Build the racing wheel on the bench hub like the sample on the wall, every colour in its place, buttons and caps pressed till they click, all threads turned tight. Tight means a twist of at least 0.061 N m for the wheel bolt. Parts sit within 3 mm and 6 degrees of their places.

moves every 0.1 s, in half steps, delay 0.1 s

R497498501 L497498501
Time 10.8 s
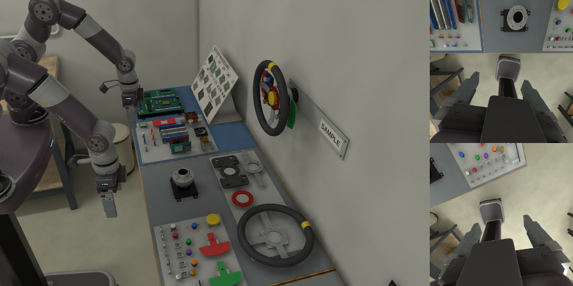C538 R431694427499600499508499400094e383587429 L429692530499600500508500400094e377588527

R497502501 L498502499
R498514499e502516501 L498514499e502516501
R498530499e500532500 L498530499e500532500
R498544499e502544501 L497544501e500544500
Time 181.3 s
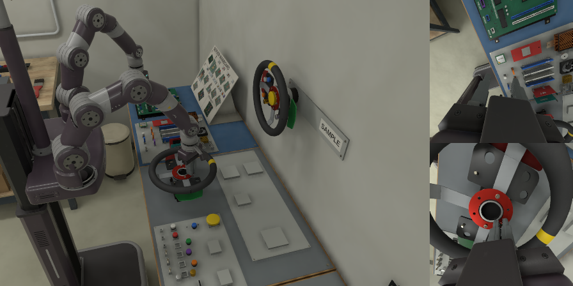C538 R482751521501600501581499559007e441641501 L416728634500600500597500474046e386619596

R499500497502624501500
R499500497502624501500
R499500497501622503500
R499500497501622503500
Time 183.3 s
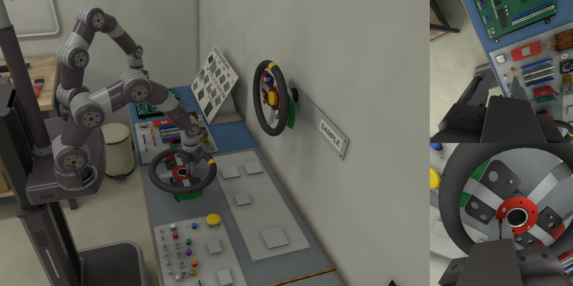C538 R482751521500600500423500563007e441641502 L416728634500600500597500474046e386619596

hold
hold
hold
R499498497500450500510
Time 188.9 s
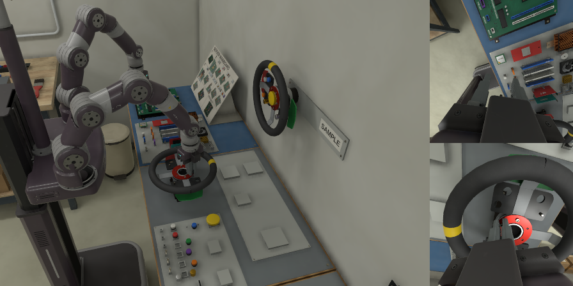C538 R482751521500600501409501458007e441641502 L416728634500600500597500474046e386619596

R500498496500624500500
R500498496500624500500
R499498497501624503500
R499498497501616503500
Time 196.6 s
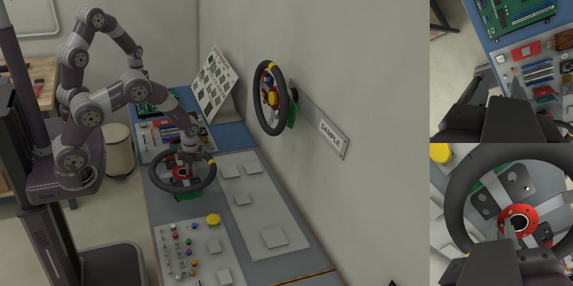C538 R482751521501600500401501489015e441641502 L416728634500600500597500474046e386619596

R498498499500376500500
R496498498500376500500
R497500497501376498500
R499500497499376497500
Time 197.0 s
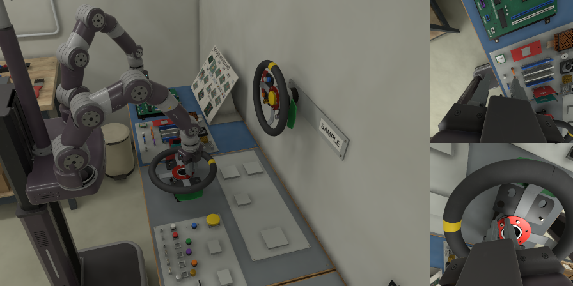C538 R482751521500600500437501422015e441641502 L416728634500600500597500474046e386619596

R499498497499376497500
R498498499498376499500
R498498499498376499500
R499498497498376499500
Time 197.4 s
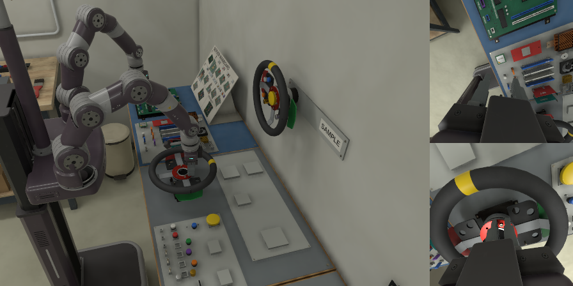C538 R482751521501600500532500405015e441641502 L416728634500600500597500474046e386619596

R499498497499376497500
R499500497501376498500
R496500498498376499500
R499498497498376499500
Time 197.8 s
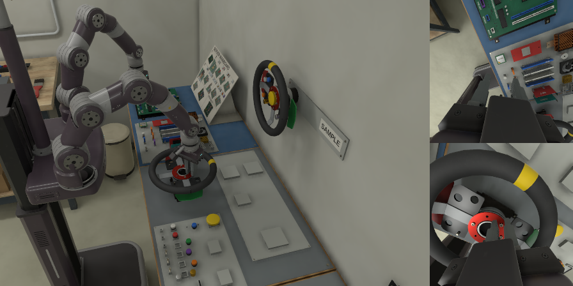C538 R482751521501600501590500456015e441641501 L416728634500600500597500474046e386619596

R499498497499376497500
R499498497501376498500
R496498498499376497500
R499498497499376497500
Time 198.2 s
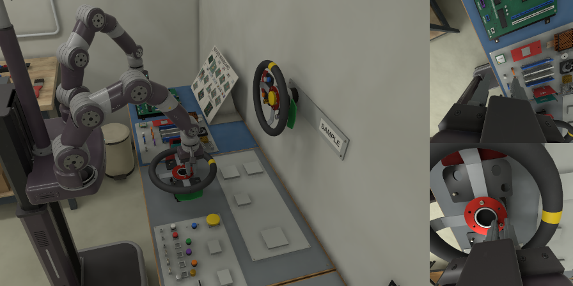C538 R482751521501600501585499553015e441641501 L416728634500600500597500474046e386619596

R499500497498376499500
R499500497498376499500
R498498499499376497500
R498498499501384498500
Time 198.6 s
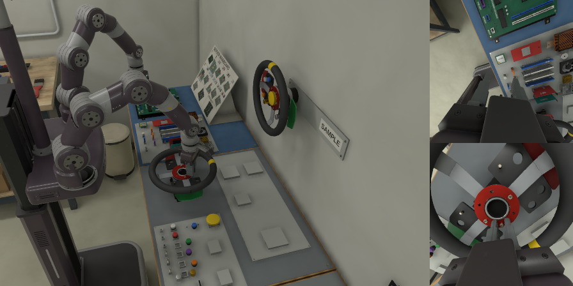C538 R482751521501600500512500599015e441641502 L416728634500600500597500474046e386619596

R498498499500426500500
R499498497500472500500
hold
hold
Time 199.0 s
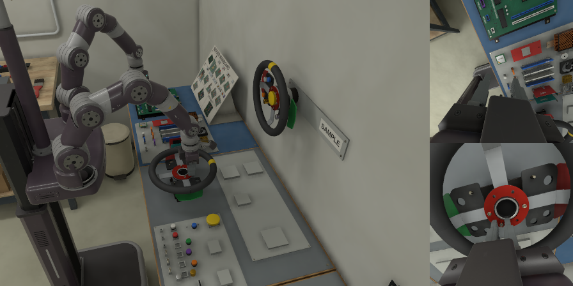C538 R482751521500600500479500598015e441641502 L416728634500600500597500474046e386619596

R497498497500550500485
R499498497502600501500
R499498497502624501500
R499498497502624501500
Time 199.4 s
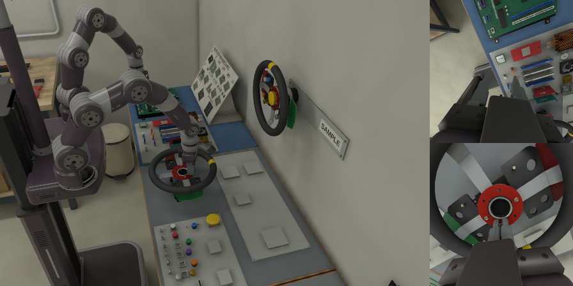C538 R482751521501600501535499594007e441641501 L416728634500600500597500474046e386619596

R499498497501624503500
R499498497501624503500
R499498497501624503500
R499498497500624500500
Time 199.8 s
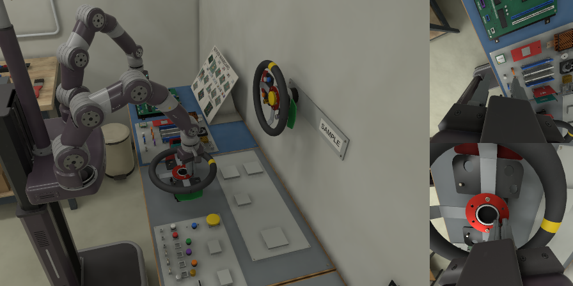C538 R482751521501600501595499531007e441641501 L416728634500600500597500474046e386619596

R499498497502624501500
R498498499501624503500
R499498497501624503500
R499498497502624501500
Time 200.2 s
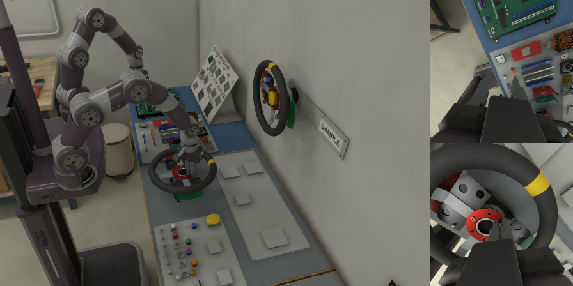C538 R482751521500600500584500445007e441641502 L416728634500600500597500474046e386619596

R501498498502624501500
R501498498502624501500
R501498498502624501500
R501498498502624501500
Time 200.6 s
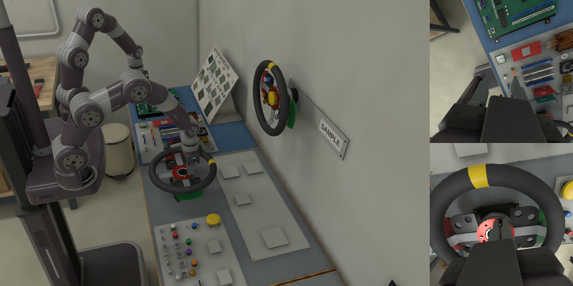C538 R482751521501600500509500400007e441641502 L416728634500600500597500474046e386619596

R501498498502624501500
R501498498502624501500
R499498497502624501500
R499498497502624501500
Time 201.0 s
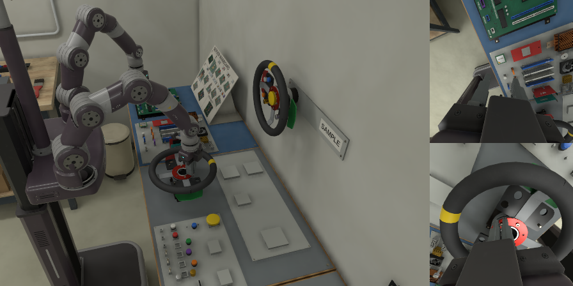C538 R482751521500600500436500423007e441641502 L416728634500600500597500474046e386619596

R500498496502624501500
R500498496502624501500
R500498496502622501500
R500498496499624502500
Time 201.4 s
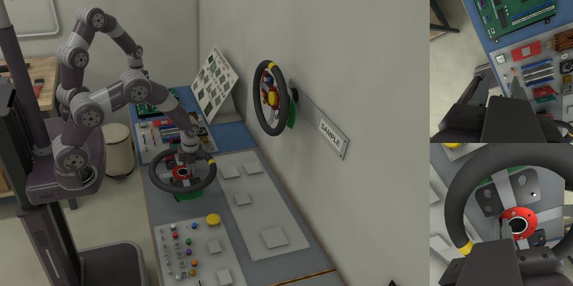C538 R482751521501600501401501513007e441641501 L416728634500600500597500474046e386619596

R499498497499624502500
R499498497500616500500
R499498497502574501500
R499498497500528500500
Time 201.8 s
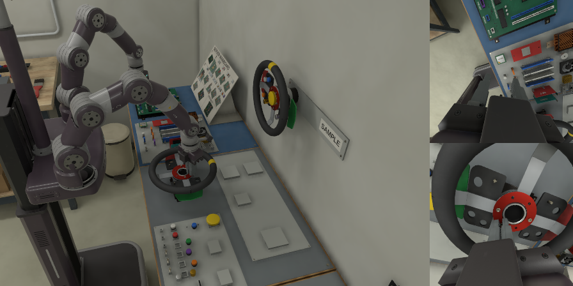C538 R482751521501600501437500577007e441641502 L416728634500600500597500474046e386619596

hold
R499498497500500500500
hold
hold
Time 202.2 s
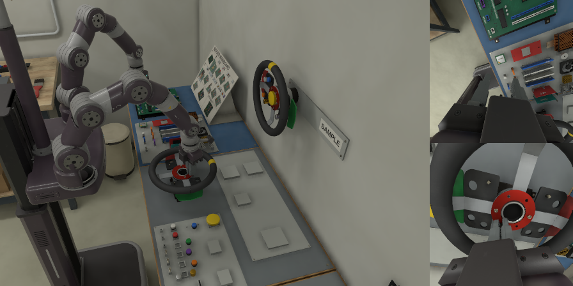C538 R482751521500600500438500579007e441641502 L416728634500600500597500474046e386619596

R499498497501450498510
R499498497499400497508
R497498497499378497500
R499498497498376499500
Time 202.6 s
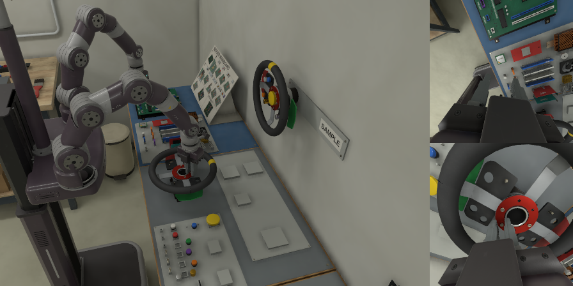C538 R482751521501600500406501533015e441641502 L416728634500600500597500474046e386619596

R499498497498376499500
R498498499500376500500
R498498499501376498500
R499500497499376497500
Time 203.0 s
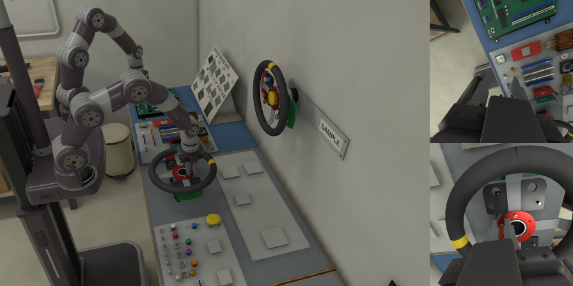C538 R482751521500600500410501457015e441641502 L416728634500600500597500474046e386619596

R497500497499376497500
R499498497498376499500
R499498497498376499500
R498498499498376499500
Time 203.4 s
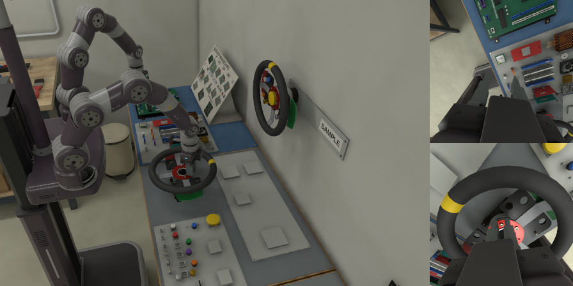C538 R482751521501600500488500401015e441641502 L416728634500600500597500474046e386619596

R498498499500376500500
R499498497501376498500
R499500497499376497500
R497500497499376497500
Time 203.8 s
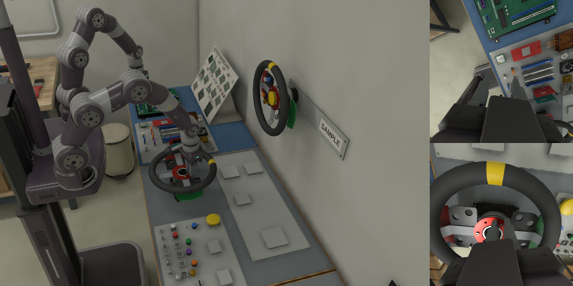C538 R482751521501600501571500429015e441641501 L416728634500600500597500474046e386619596

R498498499498378499500
R499498497498378499500
R499498497499376497500
R499498497499376497500
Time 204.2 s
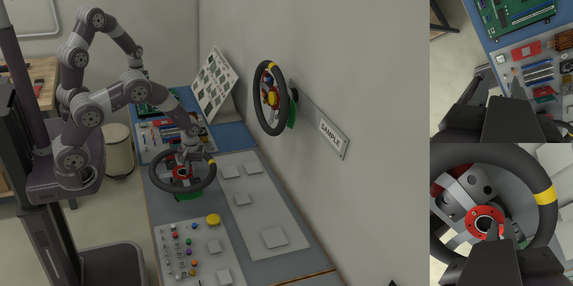C538 R482751521501600500599499510015e441641502 L416728634500600500597500474046e386619596

R498498499499376497500
R498500499498376499500
R497500497498376499500
R499498497501376498500
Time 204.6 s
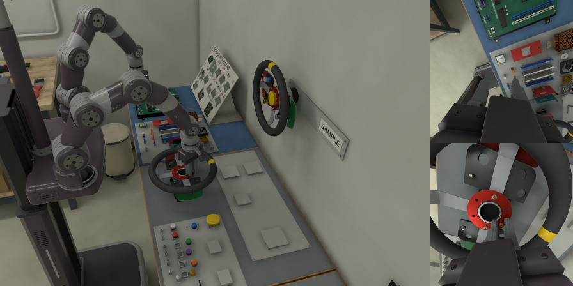C538 R482751521500600500563500578015e441641502 L416728634500600500597500474046e386619596

R499498497501376498500
R499498497499384497500
R498498499498426499500
R498498499500472500500
